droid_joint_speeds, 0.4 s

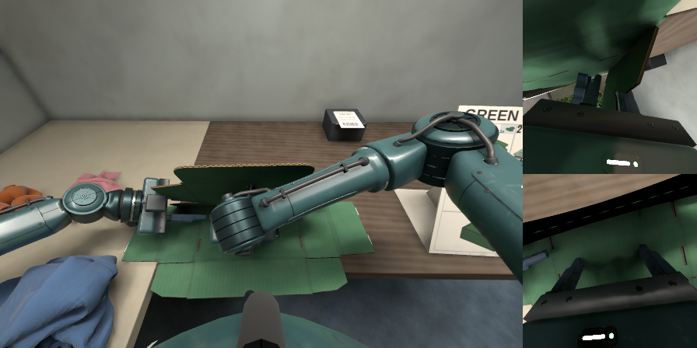R joints 88 8 -105 115 52 -88 112, 390 32 18, 51 0 -86, 1 -100 0, 100. L joints 43 67 -64 112 127 -32 78, 435 140 46, 27 -87 -41, 87 4 50, 31. Torso joints 307. Base. Head 0 42. Camera 111 0 442, 74 0 -67, 0 -100 0

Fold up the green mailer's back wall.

[0.00, 0.00, 0.00, 0.00, 0.00, 0.00, 0.00, 0.09, 0.29, -0.19, -0.04, -0.34, 0.11, -0.47, 0.49, 0.77, 0.000, 0.000, 0.000, 0.000, 0.00, 0.00]
